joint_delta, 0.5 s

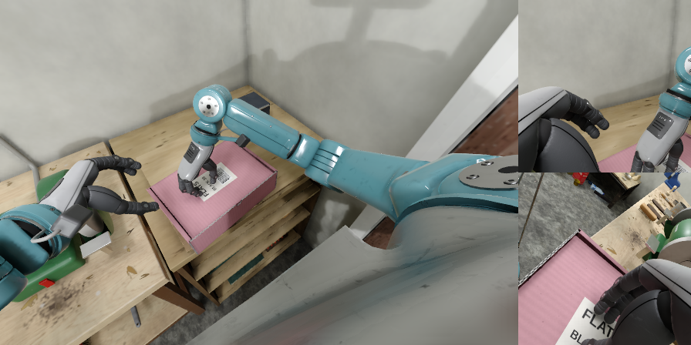R joints 46 21 -38 92 67 -96 -52, 446 -108 118, 2 -13 -99, -12 98 -14, 31, tips 15 25 124, 22 70 126, 4 70 126. L joints 67 41 -74 141 24 -73 109, 392 8 273, 14 -64 -76, -98 -1 -18, 74, tips 16 -2 124, 21 -91 126, 4 -91 126. Torso joints 412. Base. Head -34 52. Camera 98 -42 582, 51 -35 -78, -56 -83 0

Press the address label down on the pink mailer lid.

R539469490411492512461502t500500500i499501500m500502501 L500500500498501501499501t500500500i500500500m500500500 B500500500
